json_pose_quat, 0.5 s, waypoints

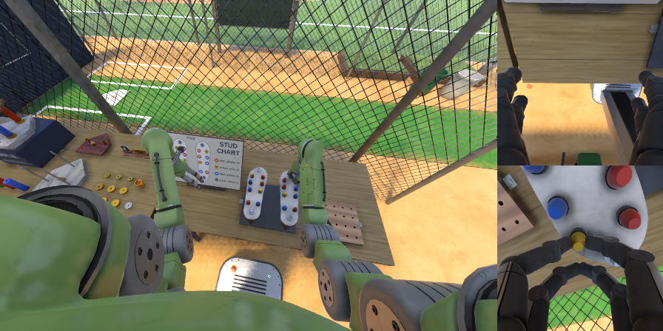R 562 -156 191, 12 -5 -99, 40 92 0, 10, tips 18 -14 143, 18 11 143, -18 3 145, -18 -5 144. L 398 352 285, 0 0 -100, 0 -100 0, 126, tips 18 74 147, 18 -74 147, -18 -74 147, -18 74 147. Base. Camera 104 14 916, 56 10 -83, 18 -98 0
{"right": {"position": [0.562, -0.156, 0.191], "rotation": [0.065, 0.206, 0.976, -0.013], "gripper": 0.010, "thumb": [0.018, -0.014, 0.143], "index": [0.018, 0.011, 0.143], "middle": [-0.018, 0.003, 0.145], "ring": [-0.018, -0.005, 0.144]}, "left": {"position": [0.398, 0.352, 0.285], "rotation": [0.000, -1.000, 0.000, 0.001], "gripper": 0.126, "thumb": [0.018, 0.074, 0.147], "index": [0.018, -0.074, 0.147], "middle": [-0.018, -0.074, 0.147], "ring": [-0.018, 0.074, 0.147]}, "base": [0.000, 0.000, 0.000]}

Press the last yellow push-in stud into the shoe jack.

{"right": {"position": [0.561, -0.156, 0.195], "rotation": [0.069, 0.206, 0.976, -0.013], "gripper": 0.000, "thumb": [0.018, 0.021, 0.122], "index": [0.018, -0.033, 0.109], "middle": [-0.018, -0.042, 0.104], "ring": [-0.018, 0.039, 0.105]}, "left": {"position": [0.397, 0.352, 0.286], "rotation": [0.001, -1.000, 0.000, 0.000]}}
